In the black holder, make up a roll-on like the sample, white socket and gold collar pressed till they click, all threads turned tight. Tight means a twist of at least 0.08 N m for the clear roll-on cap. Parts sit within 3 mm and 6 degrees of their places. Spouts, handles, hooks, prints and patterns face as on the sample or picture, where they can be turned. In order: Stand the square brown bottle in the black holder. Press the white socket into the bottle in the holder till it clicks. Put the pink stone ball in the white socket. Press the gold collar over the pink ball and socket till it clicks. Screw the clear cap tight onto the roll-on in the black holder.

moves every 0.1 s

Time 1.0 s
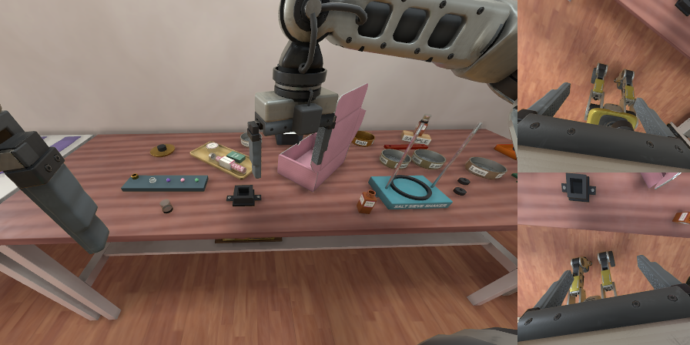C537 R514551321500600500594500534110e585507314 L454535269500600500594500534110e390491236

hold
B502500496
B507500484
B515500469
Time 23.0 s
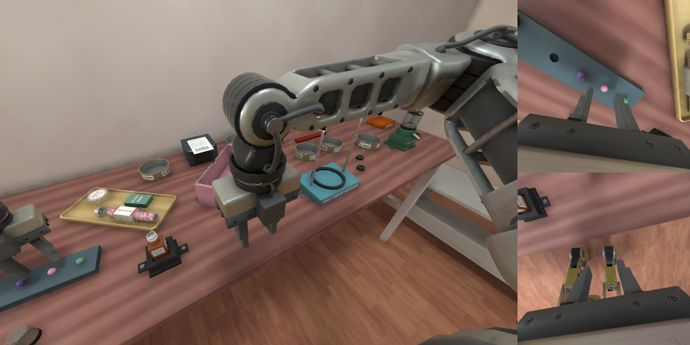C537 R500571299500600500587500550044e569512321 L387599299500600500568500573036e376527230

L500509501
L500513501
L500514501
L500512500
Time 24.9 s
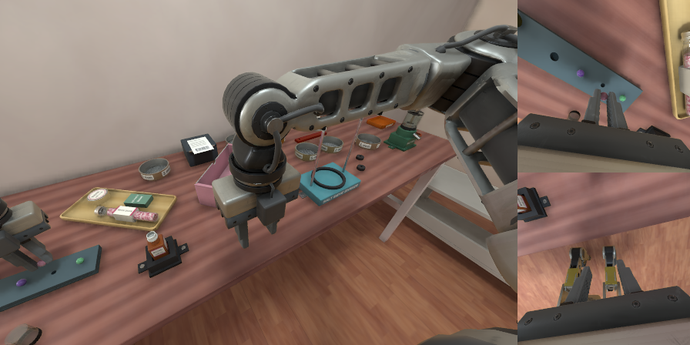C537 R500571299500600500587500550044e569512321 L388595300500600500568500573012e376525231

L533464506
L545475508500500500500
L552486510
L554492510e512489529
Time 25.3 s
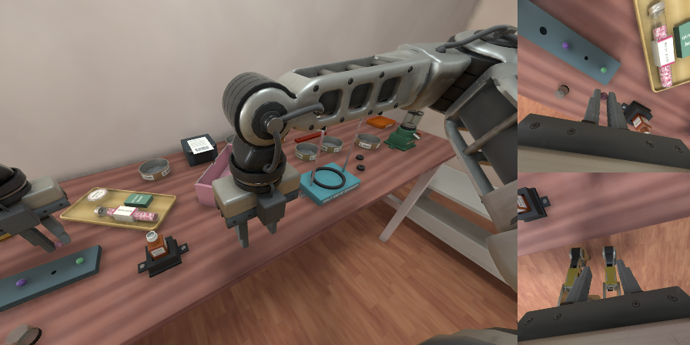C537 R500571299500600500587500550044e569512321 L403584303500600500568500574012e378520237

L555493510e515488531
L555493510e518489533
L554494510
L551495510
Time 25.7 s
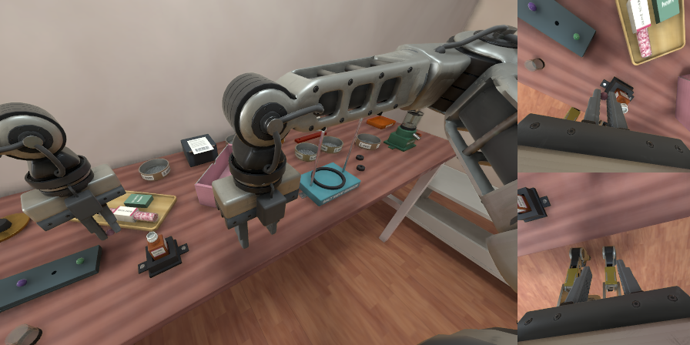C537 R500571299500600500587500550044e569512321 L430581308500600500568500574012e386515252

L544498508
L529504506
L513510503
L504508501
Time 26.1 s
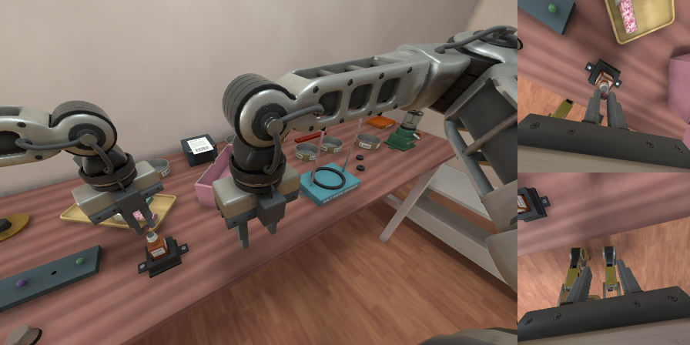C537 R500571299500600500587500550044e569512321 L443582310500600500568500574012e392515260

hold
hold
L499500500
hold
hold
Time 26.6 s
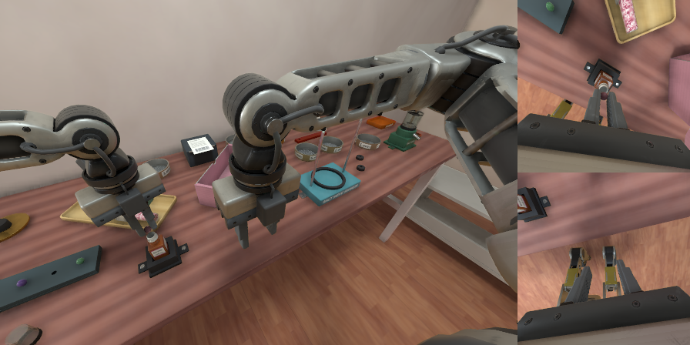C537 R500571299500600500587500550044e569512321 L443583311500600500568500573012e392516261

L500503500
L499506500
L499509500
L499509500
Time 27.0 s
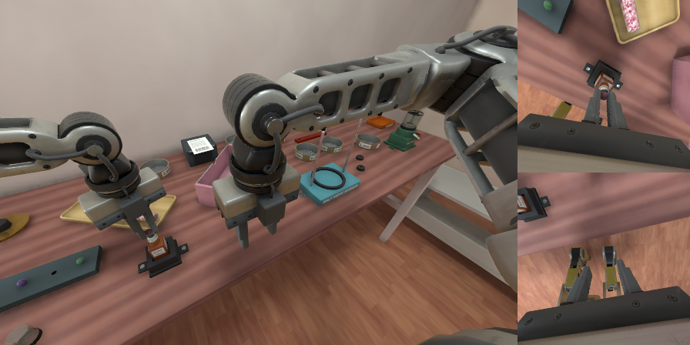C537 R500571299500600500587500550044e569512321 L443586310500600500568500574012e392517261

L500507500
L500505500
hold
hold
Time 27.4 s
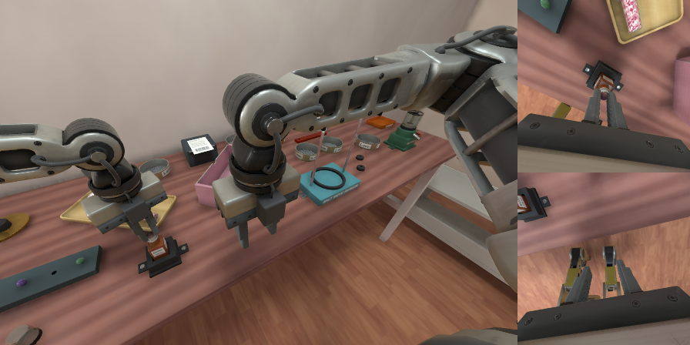C537 R500571299500600500587500550044e569512321 L443588310500600500568500573012e392518261

hold
L500500500500500500532
hold
hold
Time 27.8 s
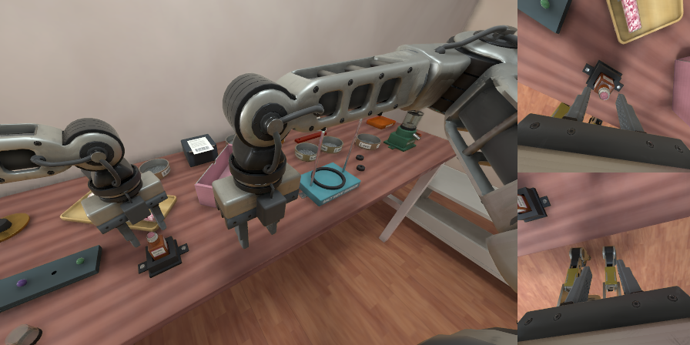C537 R500571299500600500587500550044e569512321 L443588310500600500568500573044e392518261

hold
L500496500
L500490500e502491499
L494484498e497490493
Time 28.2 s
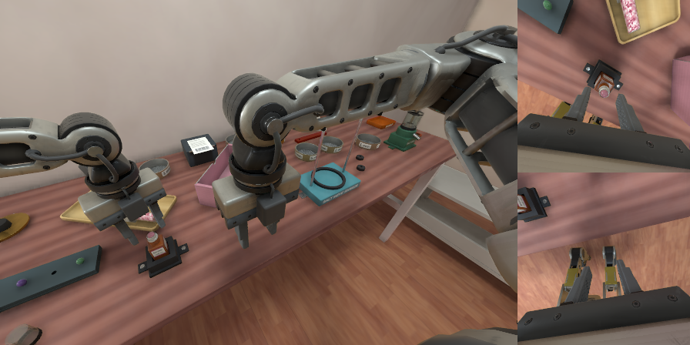C537 R500571299500600500587500550044e569512321 L443585310500600500568500573044e392516261

L483480495500499500500e491492485
L469484491500498500500e484495476
L457493488500498500500
L450502486500498500500
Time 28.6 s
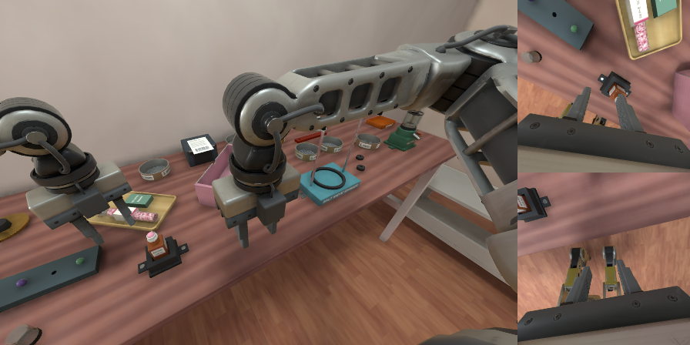C537 R500571299500600500587500550044e569512321 L428579306500600500566500575044e386514251

L447505486499497500500
L447504486499497500500
L448503486500497500500
L448504486
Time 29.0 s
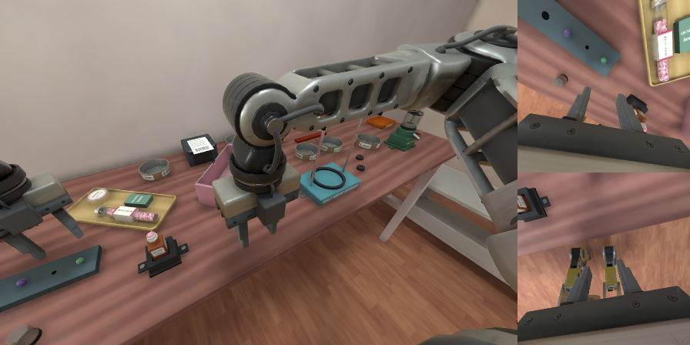C537 R500571299500600500587500550044e569512321 L408581301501600500563500578044e378519235

L448504486500498501500e492505471
L448504486500497501500
L448503486500497500500
L448504485500497500500
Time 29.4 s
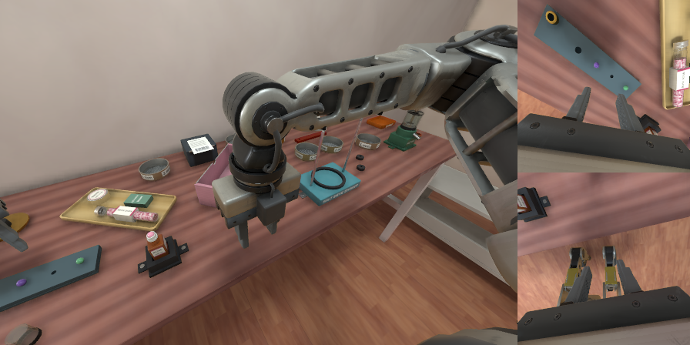C537 R500571299500600500587500550044e569512321 L382583294501600500560499580044e375522223

L448504486500497501500
L448504486500497501500
L448504486500497500500
L450507486500497500500
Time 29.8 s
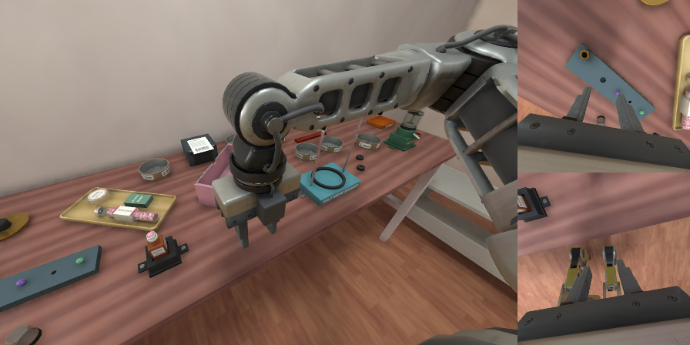C537 R500571299500600500587500550044e569512321 L360585287501600500556499583044e374525217

L454512487e500500499
L463520490500498501500e499502505
L475528494
L486530497
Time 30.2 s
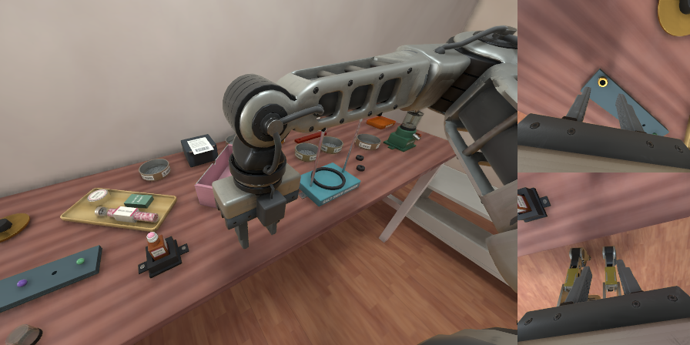C537 R500572299500600500587500550044e569512321 L346595283501600500554500584044e374528217

L495523499
L500513500
hold
L500501501
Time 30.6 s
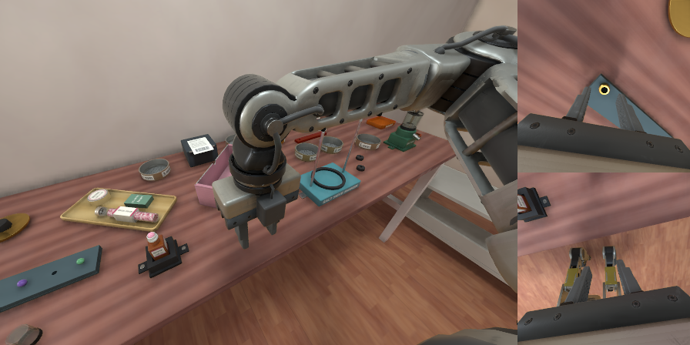C537 R500572299500600500587500550044e569512321 L345600283500600500554500584044e374529218

hold
hold
L500503500
L500508500
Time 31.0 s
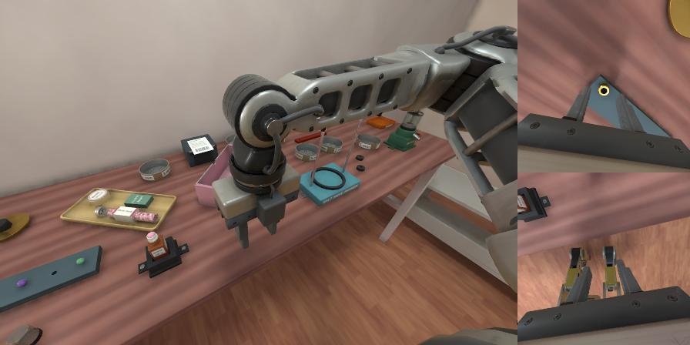C537 R500572299500600500587500550044e569512321 L345601283500600500554500584044e374529219

L500513500
L500514500
L500512500
L500509500
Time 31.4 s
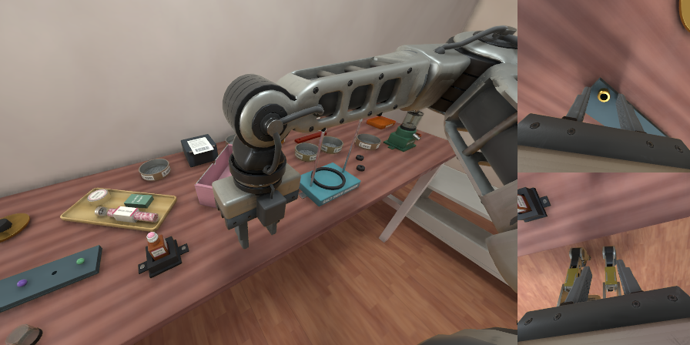C537 R500572299500600500587500550044e569512321 L345606283500600500554500584044e374531220

hold
hold
L501500500500500500460
L500500500500500500460
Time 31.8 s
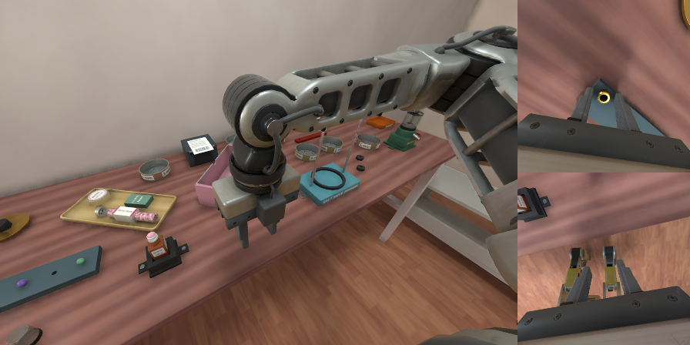C537 R500572299500600500587500550044e569512321 L345607283500600500554500584022e374531220

L500500500500500500464
hold
hold
hold
L500494500
